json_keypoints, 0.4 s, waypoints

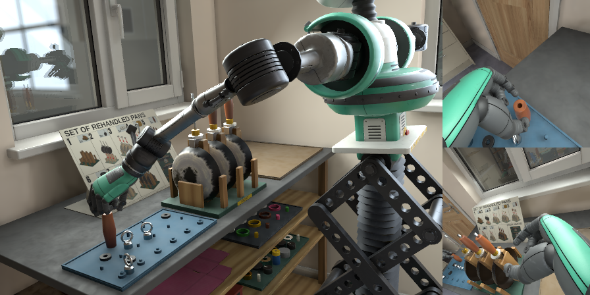R 390 -182 383, 1 88 -47, 100 -2 0, 21, tips 14 22 125, 15 72 126, 6 43 74, -10 40 66, -22 39 59. L 500 537 110, 37 -19 -91, -45 -89 0, 25, tips 15 -19 124, 15 -74 125, 6 -43 74, -10 -41 66, -21 -39 60. Base. Camera -275 1145 490, 55 -80 -25, -83 -56 -6
{"right": {"points": [387.8, -288.0, 440.0, 369.1, -182.0, 383.1, 410.0, -182.7, 383.2], "thumb": [14.3, 21.6, 124.9], "index": [15.5, 71.8, 125.9], "middle": [6.2, 43.2, 73.7], "ring": [-9.8, 40.3, 65.7], "little": [-21.5, 38.8, 59.2]}, "left": {"points": [455.4, 559.8, 219.8, 489.4, 517.3, 110.5, 509.7, 557.4, 110.5], "thumb": [14.9, -18.8, 124.2], "index": [15.1, -74.5, 125.2], "middle": [6.0, -43.1, 74.2], "ring": [-10.2, -40.5, 65.7], "little": [-21.3, -38.8, 59.6]}, "base": [0.0, 0.0, 0.000]}

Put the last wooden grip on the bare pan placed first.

{"right": {"points": [388.0, -288.0, 440.6, 368.9, -182.3, 383.3, 409.9, -182.9, 383.3], "thumb": [14.5, 21.8, 124.9], "index": [15.4, 71.6, 125.8], "middle": [6.1, 43.3, 73.9], "ring": [-9.9, 40.0, 65.5], "little": [-21.4, 39.6, 59.0]}, "left": {"points": [456.6, 561.7, 203.1, 491.8, 520.3, 93.9, 511.7, 559.9, 94.3], "thumb": [15.0, -18.8, 124.2], "index": [15.0, -74.2, 125.2], "middle": [5.9, -43.5, 73.8], "ring": [-10.3, -40.4, 65.9], "little": [-20.9, -38.8, 59.7]}, "base": [0.2, -0.5, 0.000]}
